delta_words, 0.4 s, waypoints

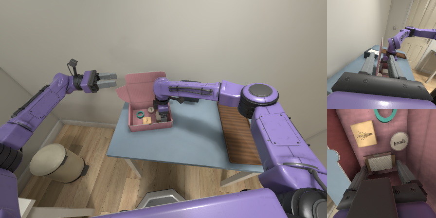R -5 608 416, 0 100 0, -13 0 99, 84. L -222 399 463, 99 1 14, 14 1 -99, 39. Base. Head -8 53. Camera 636, 0 80 60, 100 0 0

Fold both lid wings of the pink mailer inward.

R right 9 up 65 away 1 tipleft 1 L right 0 B500500500
